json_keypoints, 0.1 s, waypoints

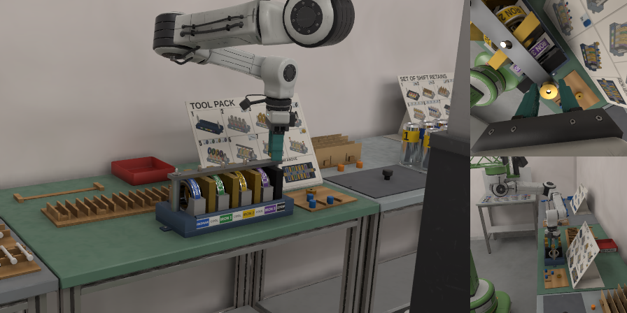R 679 -205 154, 0 0 -100, 87 -50 0, 39. Base. Camera -594 866 584, 78 -57 -26, -58 -81 5
{"arm": {"points": [679.1, -205.3, 274.4, 653.4, -190.8, 154.4, 705.1, -220.2, 154.5]}, "base": [0.0, 0.0, 0.000]}

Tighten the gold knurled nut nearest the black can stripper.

{"arm": {"points": [678.5, -205.8, 273.7, 648.9, -204.2, 153.6, 708.3, -207.6, 153.7]}, "base": [-0.2, -0.3, 0.000]}
